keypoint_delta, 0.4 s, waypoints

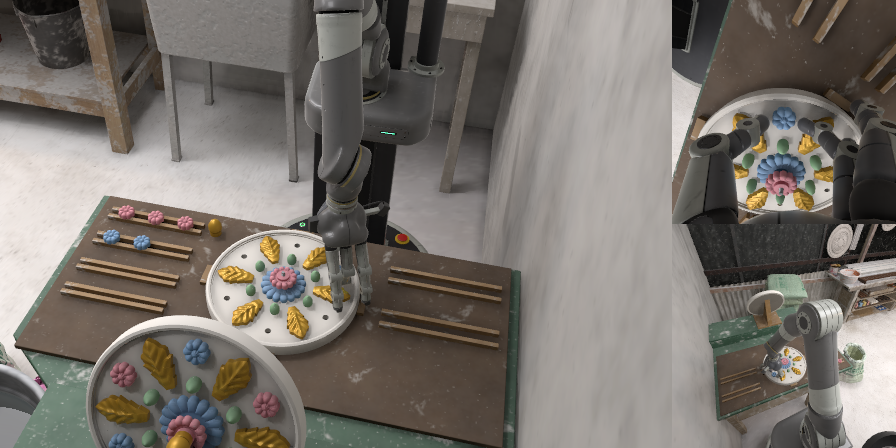R 53 1131 1015, 0 100 0, 30 0 -95, 38, tips 0 -32 176, 30 95 176, 0 29 177, -30 98 175. Camera 1959, 3 70 71, 100 -4 0

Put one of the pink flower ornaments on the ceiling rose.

R474455510499499506501500497t500499500i500527484m500501501r500521487
